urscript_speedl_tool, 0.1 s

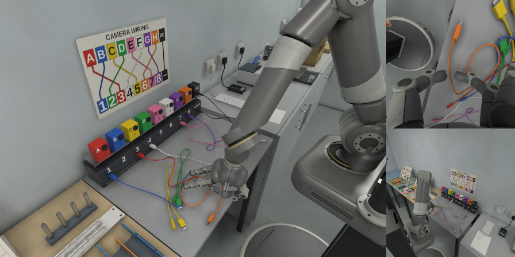R 106 661 501, -9 99 11, -93 -12 33, 15, tips 0 -20 158, 30 125 157, 0 18 160, -30 124 158. Base. Camera 1558, 0 60 80, 100 -1 0

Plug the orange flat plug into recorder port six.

speedl(in_tool([0.009, -0.013, 0.100, 0.00, 0.00, 0.00]), a=5)
rq_move(229)
set_thumb([0.000, 0.000, 0.000])
set_index([0.000, 0.000, 0.000])
set_middle([0.000, 0.000, 0.000])
set_ring([0.000, 0.000, 0.000])
set_base([0.000, 0.000, 0.00])
